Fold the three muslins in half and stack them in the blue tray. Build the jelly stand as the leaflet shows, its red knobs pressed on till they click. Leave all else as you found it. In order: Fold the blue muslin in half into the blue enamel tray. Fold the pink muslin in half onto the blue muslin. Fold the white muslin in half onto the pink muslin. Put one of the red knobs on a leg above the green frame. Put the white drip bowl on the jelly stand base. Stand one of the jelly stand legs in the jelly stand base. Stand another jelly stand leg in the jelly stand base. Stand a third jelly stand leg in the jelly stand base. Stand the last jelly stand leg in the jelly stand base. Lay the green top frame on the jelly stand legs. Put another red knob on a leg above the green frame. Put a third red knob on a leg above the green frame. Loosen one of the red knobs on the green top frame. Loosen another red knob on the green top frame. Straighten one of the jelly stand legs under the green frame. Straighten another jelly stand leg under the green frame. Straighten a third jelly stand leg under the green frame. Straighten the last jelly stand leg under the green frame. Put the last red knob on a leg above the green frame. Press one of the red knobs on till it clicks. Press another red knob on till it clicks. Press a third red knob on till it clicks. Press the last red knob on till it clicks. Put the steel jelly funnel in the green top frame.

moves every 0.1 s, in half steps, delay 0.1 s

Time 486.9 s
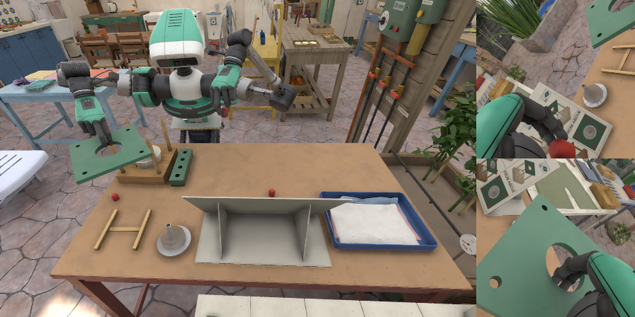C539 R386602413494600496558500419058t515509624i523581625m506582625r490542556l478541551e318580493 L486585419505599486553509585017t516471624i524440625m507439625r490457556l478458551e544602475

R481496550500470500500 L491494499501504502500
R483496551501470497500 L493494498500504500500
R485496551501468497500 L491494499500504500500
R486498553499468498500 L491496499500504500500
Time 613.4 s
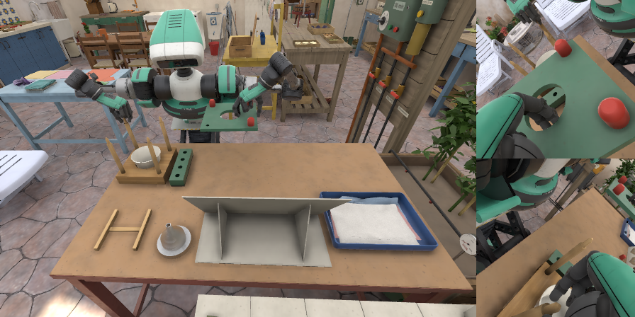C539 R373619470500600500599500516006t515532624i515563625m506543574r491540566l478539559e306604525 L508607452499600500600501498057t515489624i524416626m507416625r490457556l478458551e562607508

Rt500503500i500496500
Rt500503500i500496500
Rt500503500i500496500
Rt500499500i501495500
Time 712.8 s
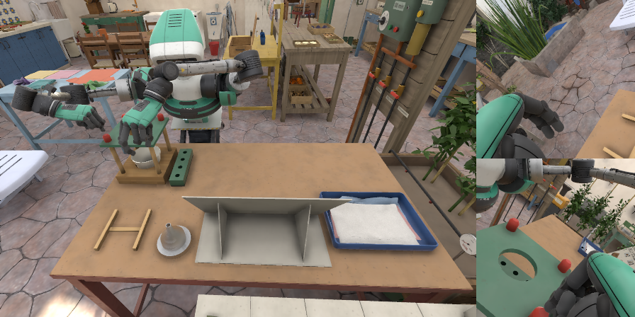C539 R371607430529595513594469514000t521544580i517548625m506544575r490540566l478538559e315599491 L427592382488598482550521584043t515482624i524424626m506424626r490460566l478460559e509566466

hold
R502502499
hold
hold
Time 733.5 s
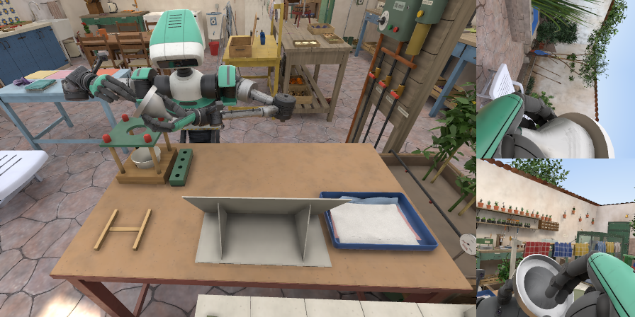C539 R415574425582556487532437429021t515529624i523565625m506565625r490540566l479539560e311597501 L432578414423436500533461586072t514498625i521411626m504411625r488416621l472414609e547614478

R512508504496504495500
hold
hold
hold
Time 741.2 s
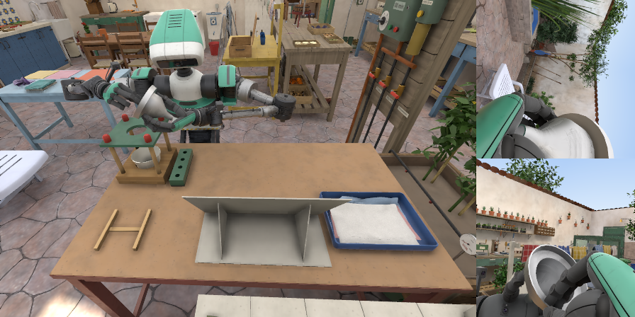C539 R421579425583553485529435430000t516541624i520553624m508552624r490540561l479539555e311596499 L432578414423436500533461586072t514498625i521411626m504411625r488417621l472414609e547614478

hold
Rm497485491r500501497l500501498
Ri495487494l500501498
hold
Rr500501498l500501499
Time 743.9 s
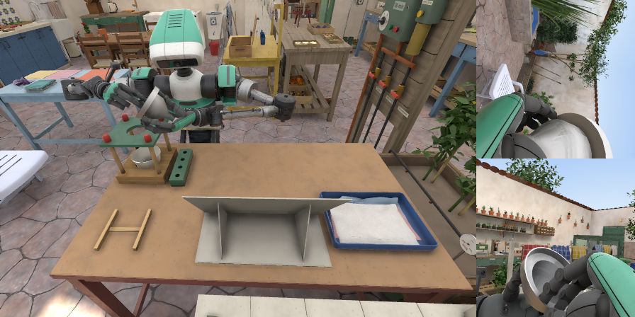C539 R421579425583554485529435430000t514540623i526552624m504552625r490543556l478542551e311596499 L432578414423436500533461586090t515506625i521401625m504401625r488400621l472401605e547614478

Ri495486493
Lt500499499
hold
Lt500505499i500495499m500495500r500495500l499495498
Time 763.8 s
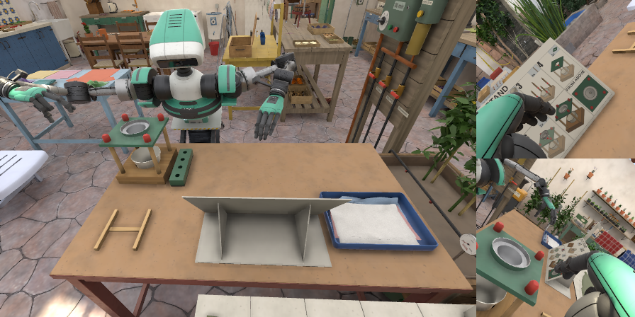C539 R336592434543590496590457491096t515488623i524605624m507606625r490541566l478539559e310601503 L522616432488596476542527587096t515512623i521394624m504394625r488393621l473399604e558589545

R492508495 L508502505
R497502499
hold
L500500500
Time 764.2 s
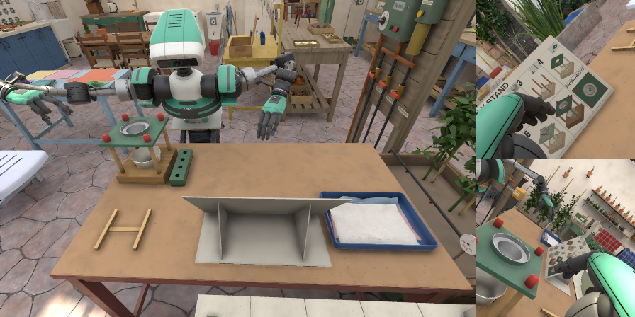C539 R335594433543590496590457491096t515488623i524605624m507606625r490541566l478539559e310602503 L523616433488596476542527587096t515512623i521394624m504394625r488393621l473399604e558589546

hold
hold
hold
hold
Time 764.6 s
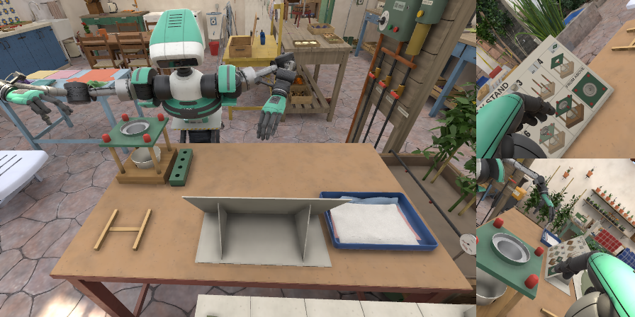C539 R335593433543590496590457491096t515488623i524605624m507606625r490541566l478539559e310601503 L523616433488596476542526587096t515512623i521394624m504394625r488393621l473399604e558589546

hold
hold
hold
hold
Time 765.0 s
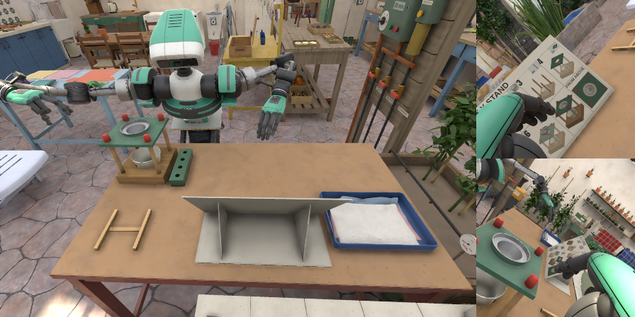C539 R335593433543590496590457491096t515488623i524605624m507606625r490541566l478539559e310601503 L523616433488596476542526587096t515512623i521394624m504394625r488393621l473399604e558589546

done
